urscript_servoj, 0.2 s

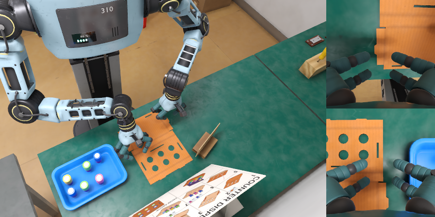R joints 21 12 -69 102 0 -83 151, 389 34 41, 46 8 -88, 18 -98 0, 40, tips 19 -28 113, 19 28 113, -19 28 114, -19 -28 113. L joints -19 42 -21 134 -149 92 -38, 269 207 53, 1 -7 -100, 18 -98 7, 32, tips 19 24 109, 19 -24 109, -19 -24 109, -19 24 109. Torso joints 767. Base. Camera 749 -89 974, -47 27 -84, 37 92 9
servoj([0.3659, 0.2163, -1.2128, 1.7760, -0.0075, -1.4560, 2.6351]) # right
rq_move(164) # right
set_thumb([0.019, -0.028, 0.113]) # right
set_index([0.019, 0.028, 0.113]) # right
set_middle([-0.019, 0.028, 0.114]) # right
set_ring([-0.019, -0.028, 0.113]) # right
servoj([-0.3312, 0.7402, -0.3688, 2.3304, -2.5957, 1.6097, -0.6700]) # left
rq_move(183) # left
set_thumb([0.019, 0.024, 0.109]) # left
set_index([0.019, -0.024, 0.109]) # left
set_middle([-0.019, -0.024, 0.109]) # left
set_ring([-0.019, 0.024, 0.109]) # left
set_torso([0.767])
set_base([0.000, 0.000, 0.0000])

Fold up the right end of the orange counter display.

servoj([0.3769, 0.1892, -1.2059, 1.8019, 0.0002, -1.5104, 2.6267]) # right
rq_move(177) # right
set_thumb([0.019, -0.025, 0.112]) # right
set_index([0.019, 0.022, 0.110]) # right
set_middle([-0.019, 0.022, 0.111]) # right
set_ring([-0.019, -0.022, 0.110]) # right
servoj([-0.3195, 0.7280, -0.3891, 2.3082, -2.6105, 1.5986, -0.6722]) # left
rq_move(181) # left
set_ring([-0.019, 0.025, 0.109]) # left
